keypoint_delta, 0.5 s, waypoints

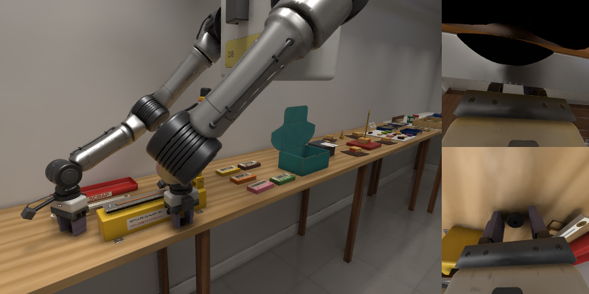R -440 446 676, 0 100 0, -91 0 41, 48. L -118 445 717, 0 100 0, 80 0 60, 34. Base. Camera 461, 0 27 96, 100 -1 0

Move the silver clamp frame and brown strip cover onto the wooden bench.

R501426511497499494503499506 L483383504508500475488499524 B500500500
